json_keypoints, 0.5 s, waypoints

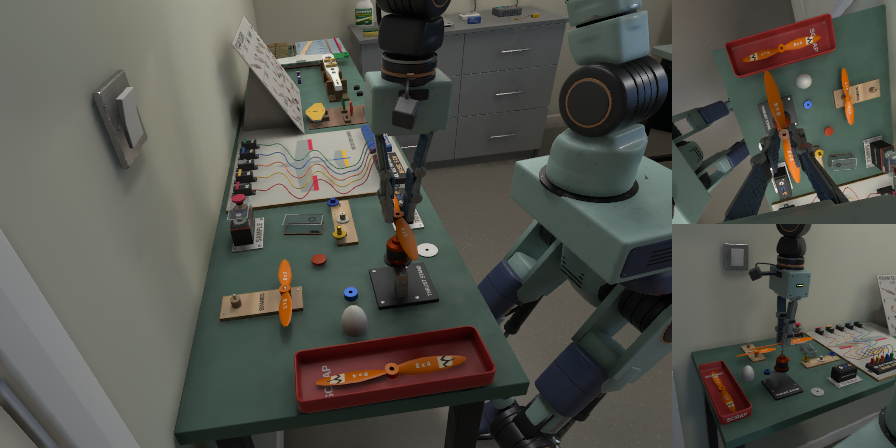R 386 47 157, 6 -1 -100, 99 -12 6, 17. Camera 567 540 494, -15 -81 -57, -97 23 -8
{"arm": {"points": [378.7, 48.5, 277.0, 367.3, 49.6, 156.1, 403.7, 45.2, 158.3]}}

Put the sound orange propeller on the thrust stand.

{"arm": {"points": [378.4, 49.3, 250.0, 375.4, 49.4, 129.6, 395.2, 47.0, 130.8]}}
